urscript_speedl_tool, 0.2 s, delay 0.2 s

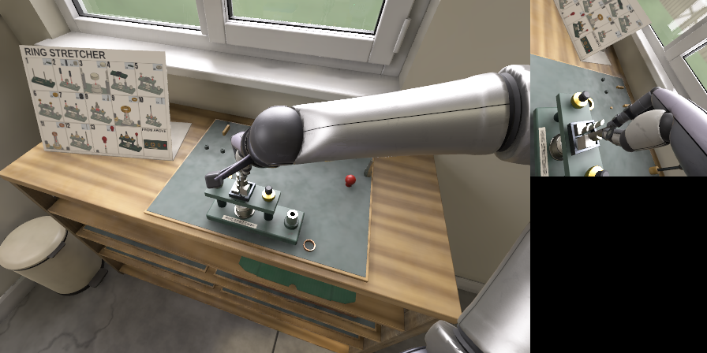R -43 352 327, -7 99 8, -36 -10 93, 0, tips 13 33 105, 14 45 106, 6 37 56, -8 35 50. Base. Head -12 49. Camera 1337, 0 75 66, 100 0 0

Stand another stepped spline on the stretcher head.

speedl(in_tool([0.002, 0.000, 0.004, -0.03, 0.01, -0.04]), a=5)
rq_move(255)
set_thumb([0.000, 0.000, 0.000])
set_index([0.000, 0.000, 0.000])
set_middle([0.000, 0.000, 0.000])
set_ring([0.000, 0.000, 0.000])
set_base([0.000, 0.000, 0.00])
set_head([0.00, 0.00])
